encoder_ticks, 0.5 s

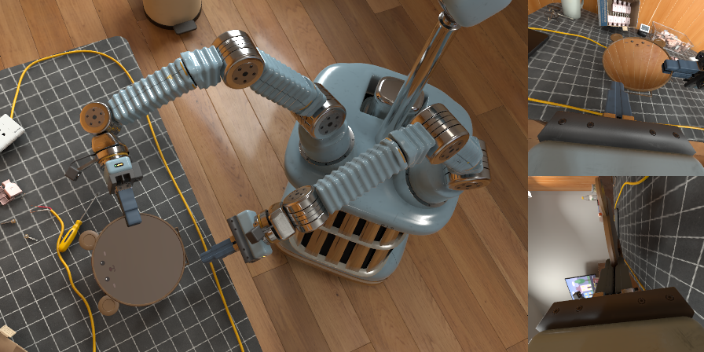R joints 37 19 -9 74 -112 -82 -25, 559 -473 100, 73 65 -22, -6 -25 -97, 7. L joints -65 47 -31 73 41 17 150, 575 -298 102, 60 -67 -43, -71 -70 11, 0. Torso joints 248. Camera 880 -162 1236, -41 -8 -91, -35 93 8
2470,2263,1945,2893,772,1116,1768,7,1309,2578,1698,2880,2515,2240,3749,0,248

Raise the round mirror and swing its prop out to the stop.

2527,2168,1936,2994,854,1097,1543,0,1333,2575,1781,2872,2515,2269,3670,0,248
